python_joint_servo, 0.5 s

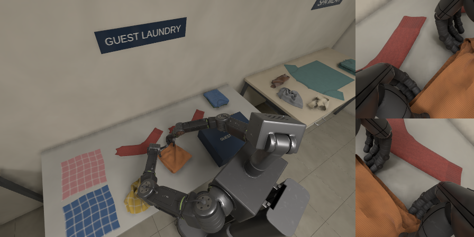R joints 58 22 -87 67 60 -49 42, 557 -60 18, -32 11 -94, 93 23 -29, 30, tips 13 15 105, 17 57 106, 4 58 105, -10 59 102, -23 60 92. L joints 53 22 -78 68 55 -53 40, 554 60 18, -31 -12 -94, -93 23 28, 29, tips 13 -17 104, 18 -60 105, 4 -58 105, -10 -59 102, -23 -61 92. Torso joints 810. Base. Camera 92 386 1116, 43 -47 -77, -69 -72 5
right.servo_j([1.018, 0.387, -1.511, 1.171, 1.044, -0.856, 0.731])
right.gripper.move(0.030)
right.move_thumb(0.013, 0.015, 0.105)
right.move_index(0.017, 0.057, 0.106)
right.move_middle(0.004, 0.058, 0.105)
right.move_ring(-0.010, 0.059, 0.102)
right.move_little(-0.023, 0.060, 0.092)
left.servo_j([0.932, 0.387, -1.363, 1.191, 0.954, -0.918, 0.690])
left.gripper.move(0.029)
left.move_thumb(0.013, -0.017, 0.104)
left.move_index(0.018, -0.060, 0.105)
left.move_middle(0.004, -0.058, 0.105)
left.move_ring(-0.010, -0.059, 0.102)
left.move_little(-0.023, -0.061, 0.092)
torso.move(0.810)
base.move(0.000, 0.000, 0.000)

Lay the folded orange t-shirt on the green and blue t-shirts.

right.servo_j([1.019, 0.373, -1.508, 1.143, 1.098, -0.900, 0.702])
right.gripper.move(0.010)
right.move_thumb(0.013, 0.025, 0.104)
right.move_index(0.017, 0.043, 0.105)
right.move_middle(0.004, 0.049, 0.105)
right.move_ring(-0.010, 0.051, 0.102)
right.move_little(-0.024, 0.050, 0.092)
left.servo_j([0.938, 0.369, -1.360, 1.152, 1.021, -0.969, 0.649])
left.gripper.move(0.014)
left.move_thumb(0.013, -0.024, 0.104)
left.move_index(0.018, -0.049, 0.106)
left.move_middle(0.004, -0.051, 0.105)
left.move_ring(-0.011, -0.051, 0.102)
left.move_little(-0.023, -0.052, 0.092)
